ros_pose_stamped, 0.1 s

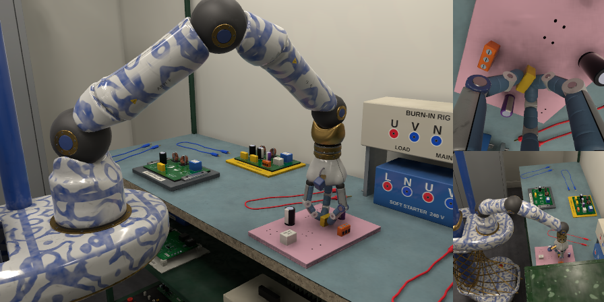R 545 -176 32, 1 0 -100, -9 100 0, 7, tips 0 -15 146, 5 8 142, -5 8 142. Base. Camera -96 -794 444, 50 82 -27, 85 -53 -3
pose: {position: {x: 0.5451, y: -0.1758, z: 0.0317}, orientation: {x: -0.046, y: 0.999, z: 0.000, w: 0.003}}
gripper: {position: 0.0069}
thumb: {thumb_x: 0.0000, thumb_y: -0.0154, thumb_z: 0.1456}
index: {index_x: 0.0054, index_y: 0.0079, index_z: 0.1421}
middle: {middle_x: -0.0054, middle_y: 0.0078, middle_z: 0.1422}
base: {forward: 0.0000, left: 0.0000, turn_left: 0.000}

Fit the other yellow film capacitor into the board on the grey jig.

pose: {position: {x: 0.5452, y: -0.1758, z: 0.0364}, orientation: {x: -0.046, y: 0.999, z: -0.001, w: 0.003}}
gripper: {position: 0.0064}
thumb: {thumb_x: 0.0000, thumb_y: 0.0063, thumb_z: 0.1327}
index: {index_x: -0.0116, index_y: -0.0063, index_z: 0.1280}
middle: {middle_x: 0.0122, middle_y: -0.0064, middle_z: 0.1280}
